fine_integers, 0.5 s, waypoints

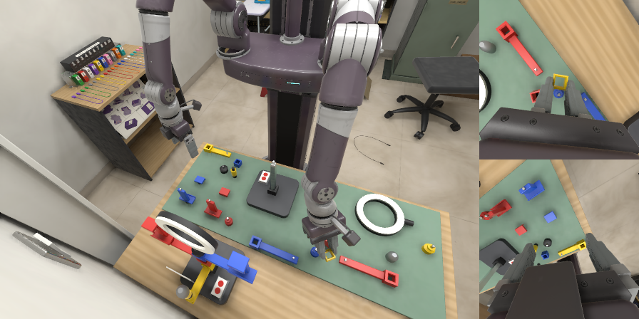R 436 -221 197, 0 0 -100, -33 -94 0, 94. L 568 303 109, 26 31 -92, 68 -73 -5, 24. Base. Camera 809 227 765, -53 -33 -78, -41 90 -11
43553,-22129,19707,30977,-5228,-60,9400,56785,30253,10891,-27034,-10413,-5357,2395,0,0,0

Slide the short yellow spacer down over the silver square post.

43568,-22124,19714,30975,-5229,-44,9400,56415,29182,17050,-28348,14,-6777,1418,-6,13,2
